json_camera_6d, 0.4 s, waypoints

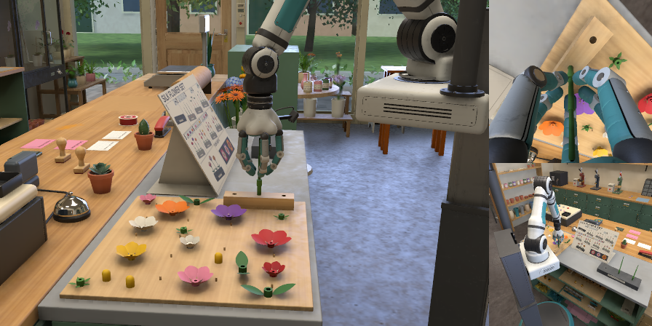R 35 14 1282, 0 96 28, -39 26 -88, 22, tips 0 -19 147, 18 -6 147, 11 15 147, -11 15 147, -18 -6 147. Base. Camera 484, 1 -96 -29
{"arm": {"position": [0.035, 0.014, 1.282], "rotation": [0.920, 0.114, -0.375, -0.392, 0.259, -0.883], "gripper": 0.022, "thumb": [0.000, -0.019, 0.147], "index": [0.018, -0.006, 0.147], "middle": [0.011, 0.015, 0.147], "ring": [-0.011, 0.015, 0.147], "little": [-0.018, -0.006, 0.147]}, "base": [0.000, 0.000, 0.000]}

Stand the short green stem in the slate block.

{"arm": {"position": [0.035, 0.029, 1.286], "rotation": [0.918, 0.120, -0.378, -0.396, 0.259, -0.881], "gripper": 0.022, "thumb": [0.000, -0.019, 0.147], "index": [0.017, -0.006, 0.147], "middle": [0.011, 0.015, 0.147], "ring": [-0.011, 0.015, 0.147], "little": [-0.018, -0.006, 0.147]}, "base": [0.000, 0.001, 0.000]}
